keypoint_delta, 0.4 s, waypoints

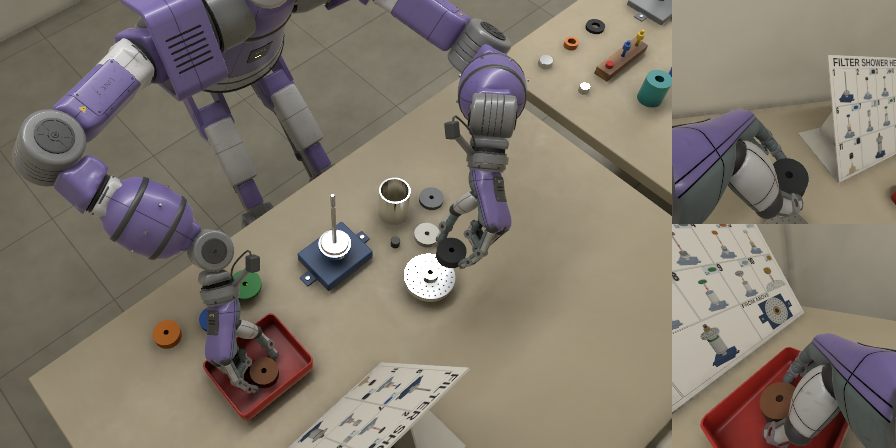R -148 1121 426, 58 77 -28, -44 0 -90, 34, tips 15 13 124, 15 80 125, 6 43 73, -10 40 65. L 172 984 578, -54 77 -35, -54 1 84, 26, tips 15 -18 124, 15 -74 125, 7 -44 67, -10 -41 60. Base. Camera 1142, -2 84 54, 100 2 0

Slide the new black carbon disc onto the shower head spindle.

R500500500498500496502500504t500500500i500500500m500500501r500500501 L391422517495498553455498569t501494499i501505499m500500500r500500500 B500500500
